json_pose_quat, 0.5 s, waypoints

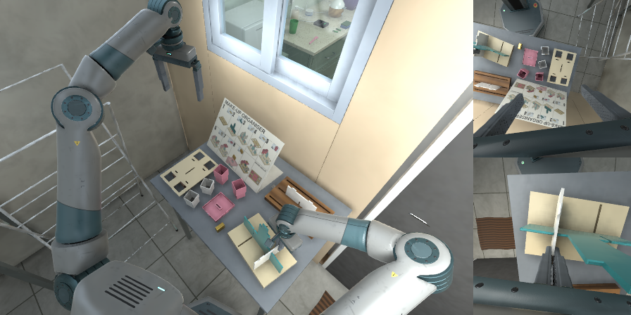R 478 -176 95, 0 0 -100, 52 86 0, 4. L 677 302 550, 0 0 -100, 0 100 0, 128. Base. Camera 111 -179 1088, 55 27 -79, 43 -90 -2
{"right": {"position": [0.478, -0.176, 0.095], "rotation": [0.000, -0.268, -0.963, -0.001], "gripper": 0.004}, "left": {"position": [0.677, 0.302, 0.550], "rotation": [0.002, 0.000, -1.000, 0.000], "gripper": 0.128}, "base": [0.000, 0.000, 0.000]}

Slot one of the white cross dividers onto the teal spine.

{"right": {"position": [0.478, -0.177, 0.085], "gripper": 0.000}, "left": {"position": [0.676, 0.302, 0.550]}}
